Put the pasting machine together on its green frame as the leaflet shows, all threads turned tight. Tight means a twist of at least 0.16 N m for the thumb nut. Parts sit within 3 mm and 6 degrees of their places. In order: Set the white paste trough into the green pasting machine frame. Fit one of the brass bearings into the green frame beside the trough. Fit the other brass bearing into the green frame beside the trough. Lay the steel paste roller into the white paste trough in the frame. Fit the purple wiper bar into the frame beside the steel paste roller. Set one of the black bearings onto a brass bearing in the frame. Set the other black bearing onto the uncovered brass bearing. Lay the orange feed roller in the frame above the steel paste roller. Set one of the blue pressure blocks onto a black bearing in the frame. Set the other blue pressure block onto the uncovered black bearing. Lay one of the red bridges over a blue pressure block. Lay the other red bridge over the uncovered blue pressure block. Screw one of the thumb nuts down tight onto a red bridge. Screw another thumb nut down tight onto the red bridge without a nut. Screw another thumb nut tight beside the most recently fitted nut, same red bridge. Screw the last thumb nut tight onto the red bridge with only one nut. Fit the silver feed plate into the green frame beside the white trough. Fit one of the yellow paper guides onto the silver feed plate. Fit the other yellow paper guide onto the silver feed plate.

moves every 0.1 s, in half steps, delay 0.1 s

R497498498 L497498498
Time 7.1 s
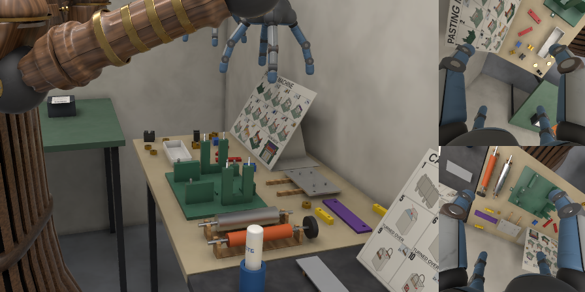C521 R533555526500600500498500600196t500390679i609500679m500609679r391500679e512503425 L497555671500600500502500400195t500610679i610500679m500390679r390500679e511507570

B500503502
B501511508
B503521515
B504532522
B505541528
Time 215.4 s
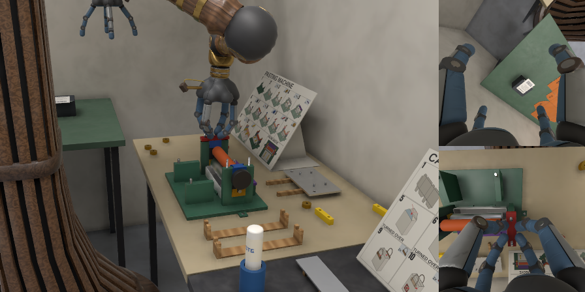C521 R500617577493600498547505588027t500476677i522501676m502523676r477499676e517529477 L383560732500600500531500405195t500610679i610500679m500390679r390500679e475470691

Rr491501502
hold
Rr498500500
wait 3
R499496498
R499490498
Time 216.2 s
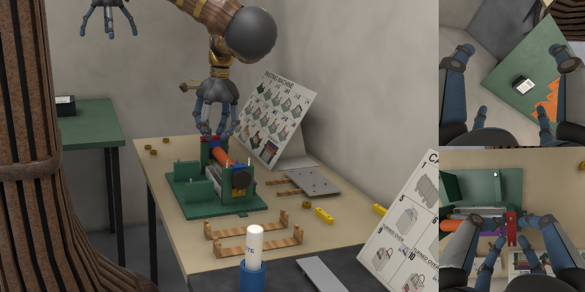C521 R500618577493600498547505588046t500468679i533500679m500533679r467500679e517529477 L383560732500600500531500405195t500610679i610500679m500390679r390500679e475470691

R499476498
R500456500500498500500e515476505
R501452507500494500500t500495500i505500500m500505500r495500500
R502464517500490500500
R500478524500488500500
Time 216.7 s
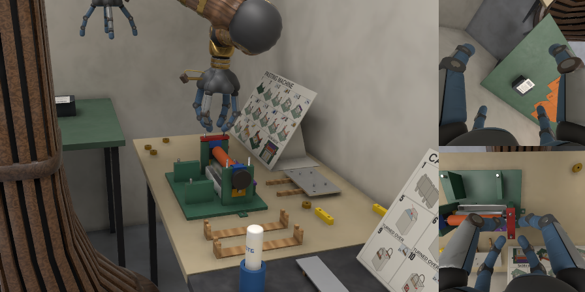C521 R500609578494600498545504589048t500466679i534500679m500533679r466500679e520525478 L383559732500600500531500405195t500610679i610500679m500390679r390500679e475470691

R501490528500486500500
R502500533502484499500
R503510537500480497500
R503518540502480499500
R503520537502482499500
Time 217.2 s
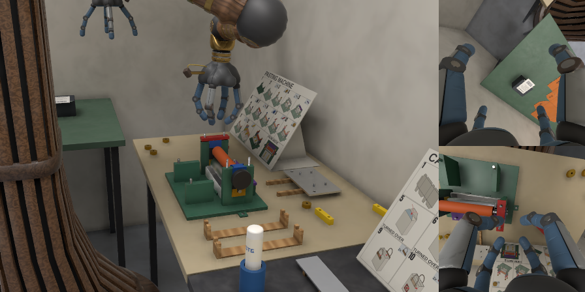C521 R501608588495600497531504595055t500463679i538500679m500537679r462500679e524523488 L383560732500600500531500405195t500610679i610500679m500390679r390500679e475470691

R502520533502482499500
R502520530503484497500e506496537
R503526534503482497500
R507536544502478499500
R505548557502472499500
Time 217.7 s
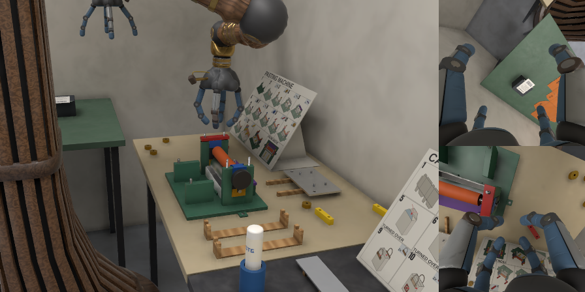C521 R502614598496600497514503599055t500463679i538500679m500537679r462500679e525523500 L383559732500600500531500405195t500610679i610500679m500390679r390500679e475470691

R506558567503466497500
R507564571505464496500
R507564571505464496500e486512581
R508562570506464498500e482510582
R510560569506466498500
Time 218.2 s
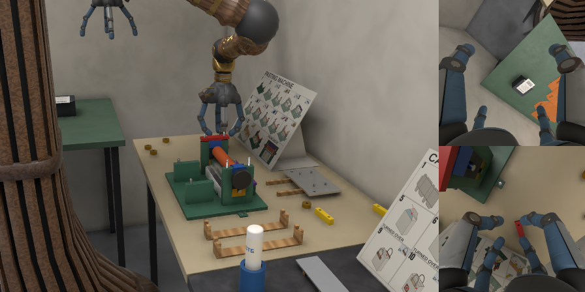C521 R505631617498600497482502598055t500463679i538500679m500537679r462500679e523527521 L383560732500600500531500405195t500610679i610500679m500390679r390500679e475470691

R508552560504470499500
R504540544503478497500
R501522526503488497500
R499506508503494497500
hold
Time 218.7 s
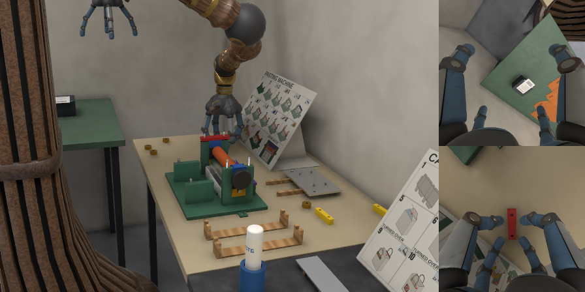C521 R507644632499600499459501591055t500463679i538500679m500537679r462500679e517530538 L383560732500600500531500405195t500610679i610500679m500390679r390500679e475470691

hold
hold
R500518497503502500500
R500534497t500503500i496500500m500497500r503500500
R499534496t500509500i491500500m500491500r508500500
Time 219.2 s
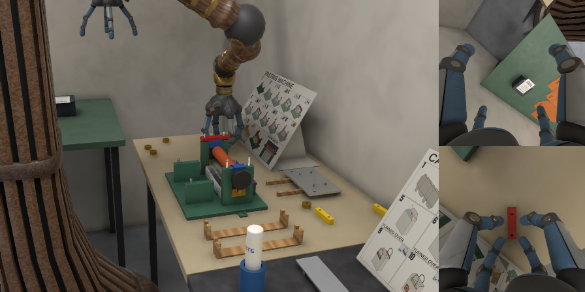C521 R507646632500600500458500591055t500463679i538500679m500537679r462500679e516531537 L383559732500600500531500405195t500610679i610500679m500390679r390500679e475470691

R499526496t500512500i487500500m500488500r512500500e491510511
R499514496t500512500i487500500m500487500r512500500
Rt500512500i487501500m500487500r513500500
Rt500502499i497500498m500497498r502500499
Rt500503496i494500495m499494495r505501495
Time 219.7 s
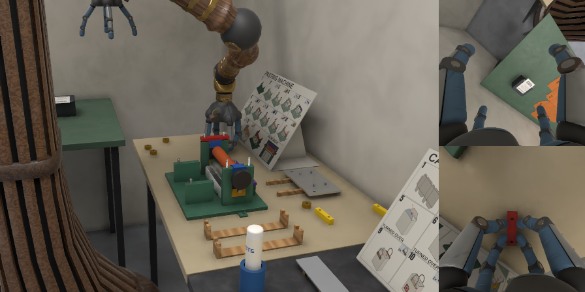C521 R507650632500600501459499591032t500475680i527500681m501526681r474499680e515533538 L382559732500600500531500405195t500610679i610500679m500390679r390500679e476470691

Rt500506495i489499493m499490493r509501493
Rt500506497i490499495r508501496
Ri491498496m499492496r507502497
R499506498t500505498i491497496m498493497
hold
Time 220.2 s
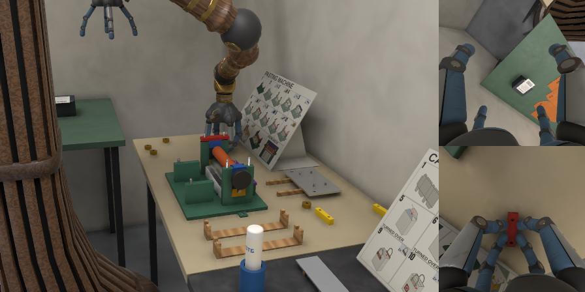C521 R507651632500600500459500591029t500476678i526502678m502524678r476498677e515534538 L383560732500600500531500405195t500610679i610500679m500390679r390500679e476470691

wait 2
R499502498i491495496m497493497r506504497
R499486498
R500466494
R502446475501506502500
R503432452501512502500t500506497e532470445
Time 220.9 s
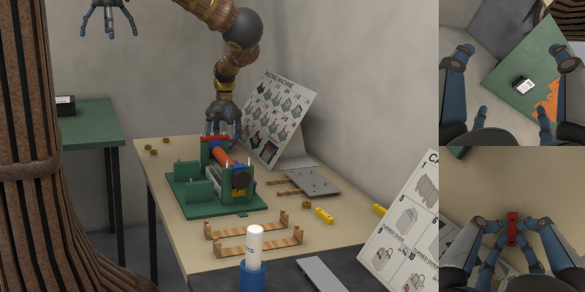C521 R507648632500600500459500591029t500475678i525502678m502524678r476498677e516532537 L383560732500600500531500405195t500610679i610500679m500390679r390500679e476470691

R504424432500514500500i492495496m496493497e536466431
R506422422500516500500e533466423
R506422422498518501500e528468420
R506420422498518501500e522466422
R506422422498518501500i492494496m497494497e518466423
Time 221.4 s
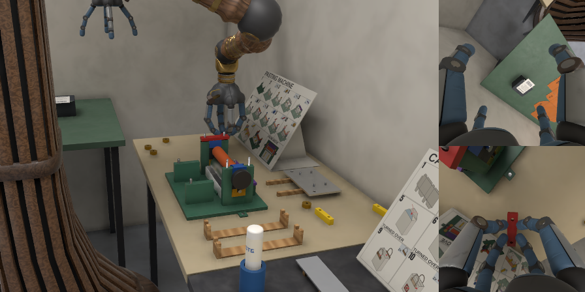C521 R509627614500600502472499596028t500476678i525502678m501523678r477499677e525524516 L383559732500600500531500405195t500610679i610500679m500390679r390500679e475470691

R505428427498518501500t500501500i497502499m499494497r506501498e513468427
R504444441498514501500i498503500m501496498e508474442
R504468462497508503500t500494503i509503505m501507504r493499504
R501488483t500499503i504501504m501503504r497500504
R499498496i502500503
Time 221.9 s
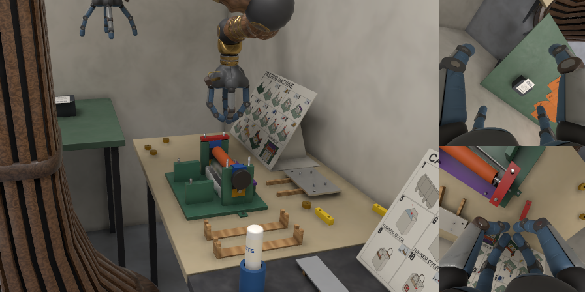C521 R510611598500600502486498599019t500479677i519500676m500518675r481500676e528516497 L383559732500600500531500405195t500610679i610500679m500390679r390500679e475470691

Rt500504501i497500501m500497501r503500501
R497498497500500500500t500504500i496500500m500496500r505500500
Rt500501499i499500499m500499499r501500499
R496502498500502500500t500500499i499500499m500499499r501500499
R485512510500508500500t500494500i505500500m500506500r494500500
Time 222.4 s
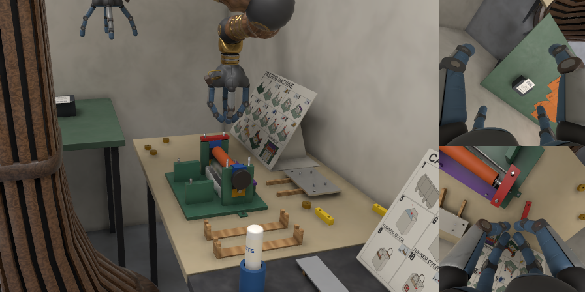C521 R510611598499600501486499599017t500482679i519500678m500518678r481500679e528516497 L383560732500600500531500405195t500610679i610500679m500390679r390500679e475470691

R477522523500514500500t500486501i514500501m500515501r486500501
R474526525500516500500t500483501i517500501m500518501r483500501
R473526524502514499500t500487501m500514501r486500501
R476530521500514497500t500494500
R478530517499514498500i503500500r497500500
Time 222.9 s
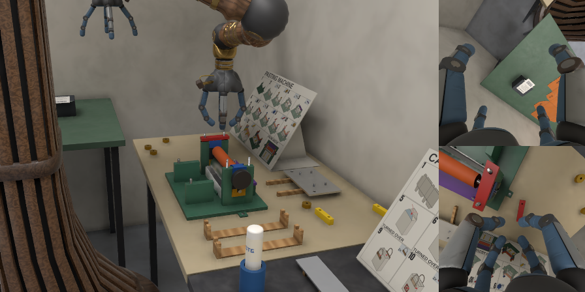C521 R505617603500600501497499600051t500464679i535500679m500535679r465500679e526522503 L383560732500600500531500405195t500610679i610500679m500390679r390500679e475470691

R481528514500510500500
R483530515500508500500e490520522
R486542512502508499500e487522522
R488556511502508499500e482530519
R491570505e478536514
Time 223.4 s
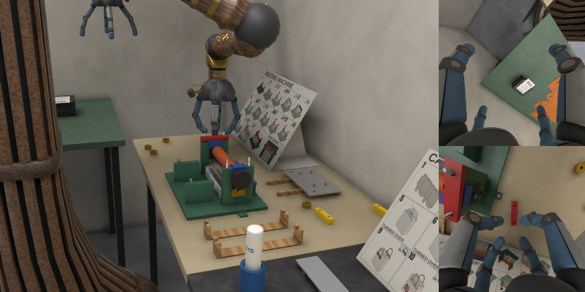C521 R500627608500600500508500600055t500463679i537500679m500538679r462500679e522529510 L383559732500600500531500405195t500610679i610500679m500390679r390500679e475470691

R497574500e478534511
R497558497e484526509
R497536497e490516506
R499516496
hold
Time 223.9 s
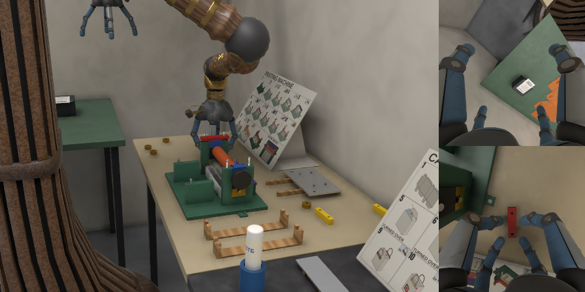C521 R499643609500600500510500600055t500463679i538500679m500538679r462500679e517537513 L383560732500600500531500405195t500610679i610500679m500390679r390500679e475470691

hold
hold
R499514498
R499530498t500503500i497500500m500496500r503500500
R497532500t500509500i492500500m500491500r509500500
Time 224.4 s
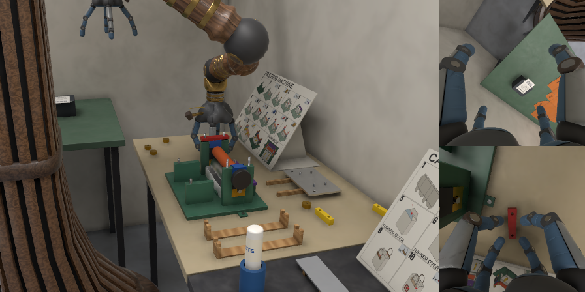C521 R500645609500600500510500600055t500463679i538500679m500538679r462500679e517538513 L383560732500600500531500405195t500610679i610500679m500390679r390500679e475470691

R499526498t500512500i488500500m500487500r512500500
Rt500513500i488500500m500487500r513500500
R499502496t500512500i488500500m500488500r513500500
R499504496t500502498i497500498m500497498r503500498
Rt500504496i493498495m500492495r505501495
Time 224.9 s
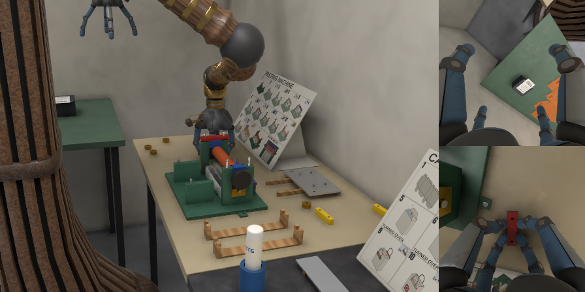C521 R499650610500600500510500600032t500475681i527501681m500527681r474499681e515540514 L383559732500600500531500405195t500610679i610500679m500390679r390500679e475470691

Rt500505495i491498493m499490493r507502494
Ri492497495m499491495r507503496
Rm498493496r506504497
Ri494496497m497494497
hold
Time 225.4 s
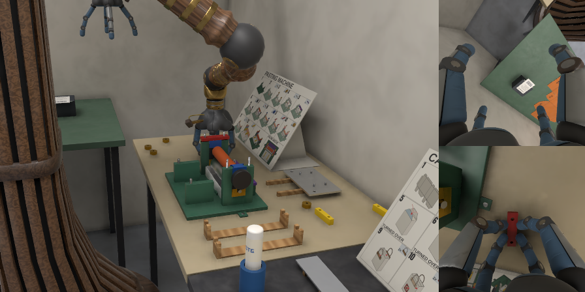C521 R499651609500600500510500600029t500476678i526502678m502524678r476498678e515541514 L383560732500600500531500405195t500610679i610500679m500390679r390500679e475470691

hold
hold
Ri493495497
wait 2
R499504498501500502500t500504498i495494498m496495498r504505498
R499508498t500503498i496495498m495496498
Rt500503499i496495499r503505499
Rm495497499r503504499
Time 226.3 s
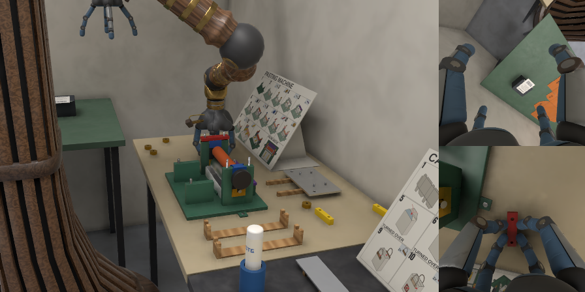C521 R499651609500600500510500600030t500475678i526501678m502524678r475499678e515541514 L383559732500600500531500405195t500610679i610500679m500390679r390500679e475470691

Rt500502499i497496499r502504499
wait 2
Rt500504499i495495498m495496498r504505498
R497506497500498500500
R496504498m494495498
R497500500
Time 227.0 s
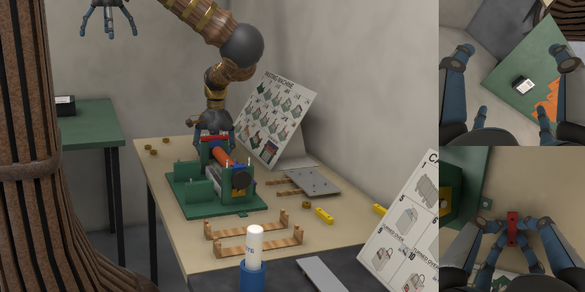C521 R499651609500600500509500600030t500475678i526501678m501525678r475499678e515541514 L383560732500600500531500405195t500610679i610500679m500390679r390500679e476470691

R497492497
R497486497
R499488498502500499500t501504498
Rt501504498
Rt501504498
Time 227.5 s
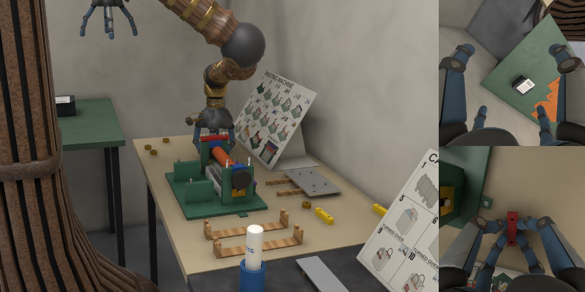C521 R499649610500600500509500600030t500475678i526501678m501525678r475499678e515540514 L383559732500600500531500405195t500610679i610500679m500390679r390500679e475470691

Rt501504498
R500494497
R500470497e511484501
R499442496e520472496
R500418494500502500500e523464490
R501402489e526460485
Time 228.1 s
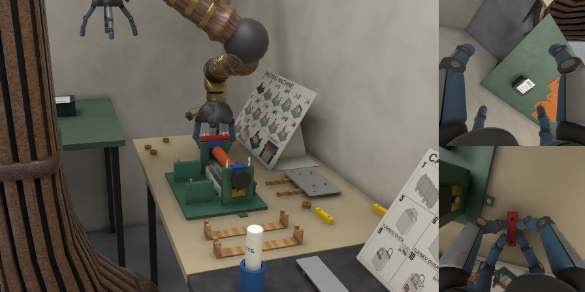C521 R499643609500600500509500600030t500475678i526501678m501525678r475499678e518537512 L383560732500600500531500405195t500610679i610500679m500390679r390500679e475470691

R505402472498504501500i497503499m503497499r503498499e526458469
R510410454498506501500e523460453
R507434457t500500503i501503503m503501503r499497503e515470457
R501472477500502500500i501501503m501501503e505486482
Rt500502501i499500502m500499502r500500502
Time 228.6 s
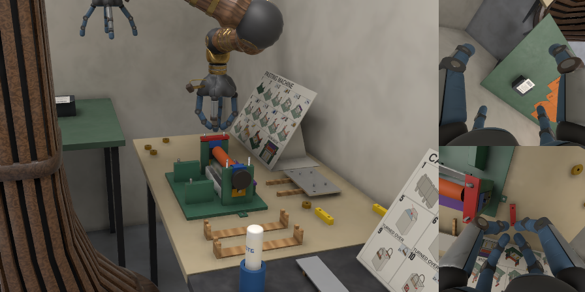C521 R501619602500600501512499599021t500479677i521500677m500520677r479500677e524526502 L383559732500600500531500405195t500610679i610500679m500390679r390500679e475470691

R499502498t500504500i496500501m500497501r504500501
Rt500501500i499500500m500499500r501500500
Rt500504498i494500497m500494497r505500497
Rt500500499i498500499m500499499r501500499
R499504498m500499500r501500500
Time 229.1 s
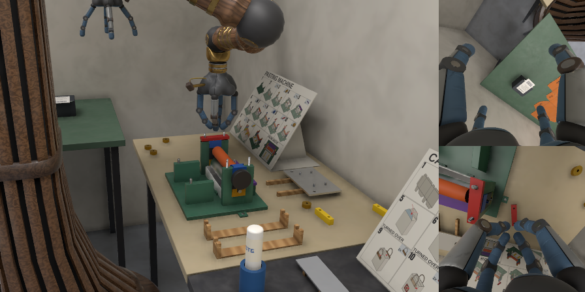C521 R501618601500600500513500599018t500481679i520500679m500519679r480500679e524526502 L383560732500600500531500405195t500610679i610500679m500390679r390500679e475470691

R501522502t500493501i506500501m500507501r494500501
R501538504500498500500t500486501i514500501m500515501r486500501
R502546506t500483501i518500501m500519501r483500501
R504548507500498500500r487500501
R502548506
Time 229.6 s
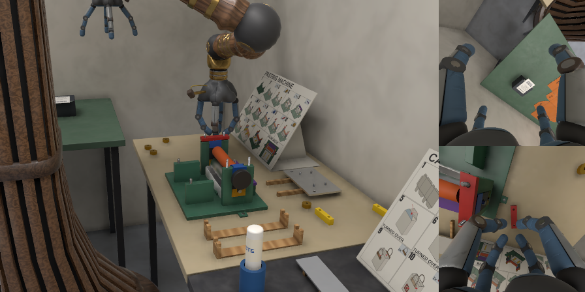C521 R502626603500600500512500599040t500469679i529500679m500529679r470500679e522529504 L383560732500600500531500405195t500610679i610500679m500390679r390500679e475470691

R502546506502498499500i503500500m500503500e492514515
R502546506
R502544506500498500500
R502540506500498500500
R503530503502498499500
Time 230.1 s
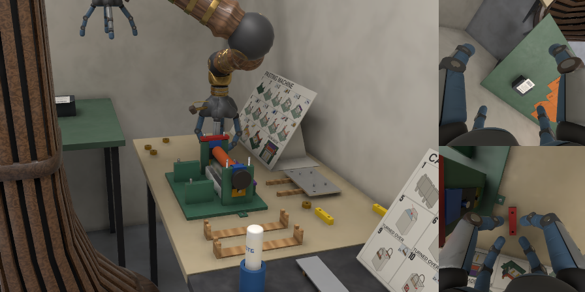C521 R503639605500600499510501599054t500463679i537500679m500537679r464500679e519535508 L383559732500600500531500405195t500610679i610500679m500390679r390500679e475470691

R500516500
hold
hold
R499514498
R499530498t500503500i497500500m500497500r504500500
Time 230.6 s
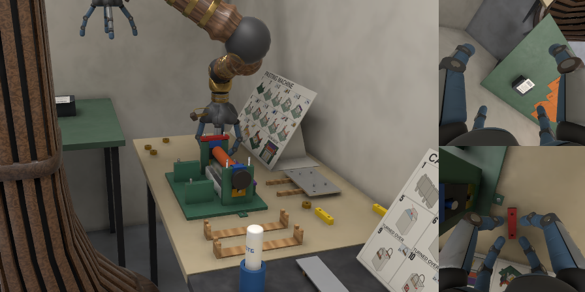C521 R503644606500600500509500600054t500463679i537500679m500537679r464500679e518537509 L383559732500600500531500405195t500610679i610500679m500390679r390500679e475470691

R499530498t500509500i491500500m500491500r509500500
R499522498t500513500i488500500m500488500r513500500
R499512498t500502499i497500499m500497499r503500499
Rt500503499i495500498m500495498r506500498
Rr503500498
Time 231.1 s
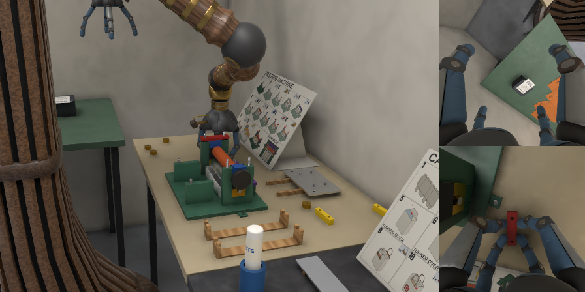C521 R503650606500600500509500600036t500473679i528500679m500528679r473500679e516540510 L383560732500600500531500405195t500610679i610500679m500390679r390500679e475470691

Ri495500499r505500499
Rm499496499
Rt500502499i497499499m499497499
Rr503501499
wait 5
Ri497498499r503502498
hold
hold
R520500501500508500500e504494505
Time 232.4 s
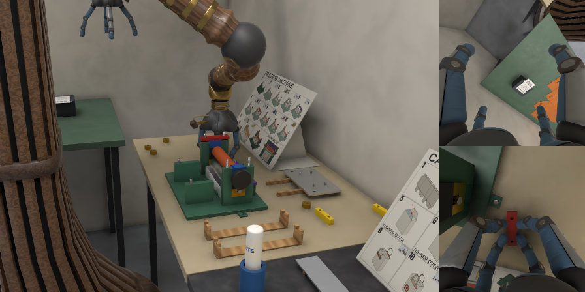C521 R504651606500600500509500600034t500473679i527501679m501527678r475499678e516540510 L383560732500600500531500405195t500610679i610500679m500390679r390500679e475470691

R542500503500518500500e502496506
R555498502500522500500e500498503
R555500499501522502500
R556500491502524499500m498497499r502503499
R555498478502526499500
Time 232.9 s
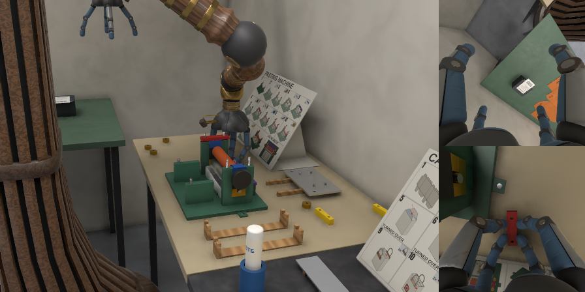C521 R514651607499600500524500597034t500473679i527501679m501527678r475499678e516539511 L383560732500600500531500405195t500610679i610500679m500390679r390500679e475470691

R553492467500524500500
R550484456500520500500e509488468
R546478443502514499500e511482455
R545476433502508499500e508482442
R543484422500504500500e504484438
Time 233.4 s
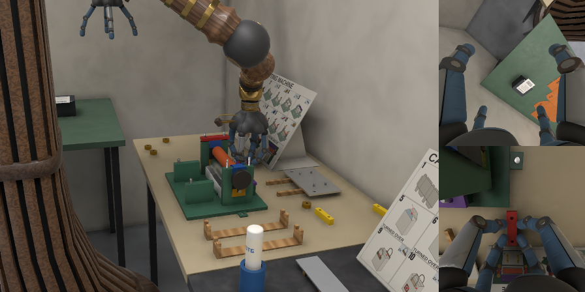C521 R529648597500600500543500590034t500473679i527501679m501527678r475500678e517537501 L383560732500600500531500405195t500610679i610500679m500390679r390500679e475470691

R544494414e500486436
R544498414e497486439
R542498418e496486447
R542498426e497484454
R537500436e497488466
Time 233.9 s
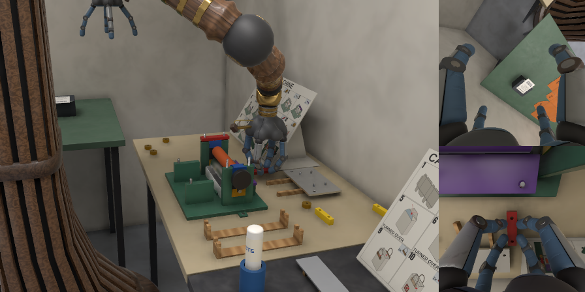C521 R542646575500600501545499589034t500473679i527501679m501527678r475500678e516533482 L383559732500600500531500405195t500610679i610500679m500390679r390500679e475470691

R524504455t500502499i497498498m497497499r502501500e496496480
R513508472e498500494
R505506488
hold
hold
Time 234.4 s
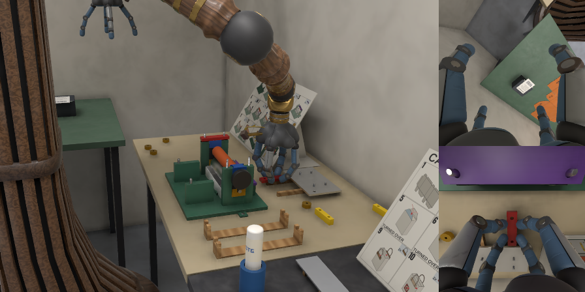C521 R548647564499600501545500589034t500474678i526501678m501527678r475499679e515531475 L383559732500600500531500405195t500610679i610500679m500390679r390500679e475470691

hold
R499498498
hold
R499500498
hold
R499498498
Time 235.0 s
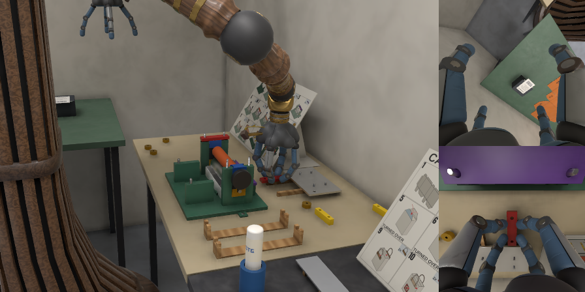C521 R548647564500600500545500589034t500474678i526501678m500527678r474499679e515531475 L383559732500600500531500405195t500610679i610500679m500390679r390500679e475470691

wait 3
Rr503503498
Rt500501500i499499500m499498500r501501500
Rt500499500i501500500m500501500r499500500
hold
Rt500498500i502500500m500502500r498500500
Rt500498500m500502500r498500500
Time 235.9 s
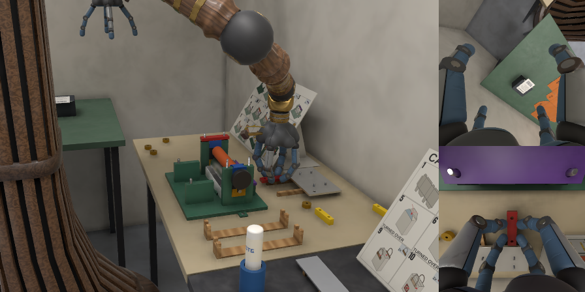C521 R548647564500600500545500589037t500472678i528501678m501528679r473499679e515531475 L383559732500600500531500405195t500610679i610500679m500390679r390500679e475470691

hold
R499502498r498500500
R499504498t500499500i501499500m499501500r498501500
R497506500499500498500r498501500
hold
R497502497
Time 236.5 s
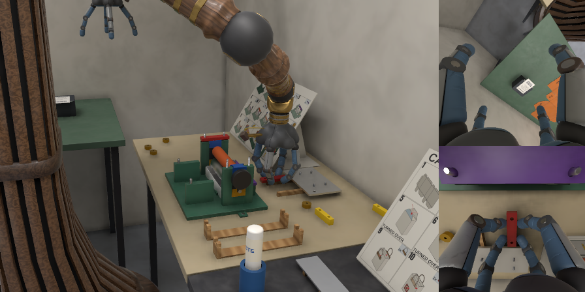C521 R548648564500600500545500589040t500470678i529500678m500530679r470500679e515532476 L383559732500600500531500405195t500610679i610500679m500390679r390500679e475470691

Ri501500501r501500500
R499500498t500505500i495500501m500494500r506500500
Rt500511500i490500500m500488500r512500500
Rt500511500i488500500m500488500r511500500
Rt500500498i496499497m499497497r503501497
